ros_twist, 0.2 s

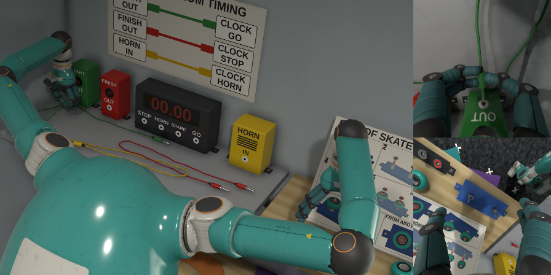R 332 -437 145, 0 1 -100, -57 82 1, 126, tips 0 -75 146, 12 74 147, -12 74 147. L 522 561 31, 3 -1 -100, 10 100 -1, 5, tips 0 11 129, 12 -11 129, -12 -11 131. Base. Camera -852 -671 1051, 76 38 -52, 49 -87 8

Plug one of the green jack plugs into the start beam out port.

right_twist: {linear: {x: 0.000, y: 0.000, z: 0.000}, angular: {x: 0.00, y: 0.00, z: 0.00}}
right_gripper: {position: 0.126}
right_thumb: {thumb_x: 0.000, thumb_y: 0.000, thumb_z: 0.000}
right_index: {index_x: 0.000, index_y: 0.000, index_z: 0.000}
right_middle: {middle_x: 0.000, middle_y: 0.000, middle_z: 0.000}
left_twist: {linear: {x: 0.067, y: -0.010, z: 0.004}, angular: {x: 0.01, y: 0.01, z: -0.04}}
left_gripper: {position: 0.000}
left_thumb: {thumb_x: 0.000, thumb_y: 0.000, thumb_z: 0.000}
left_index: {index_x: 0.000, index_y: 0.000, index_z: 0.000}
left_middle: {middle_x: 0.000, middle_y: 0.000, middle_z: 0.000}
cmd_vel: {linear: {x: 0.000, y: 0.000}, angular: {z: 0.00}}
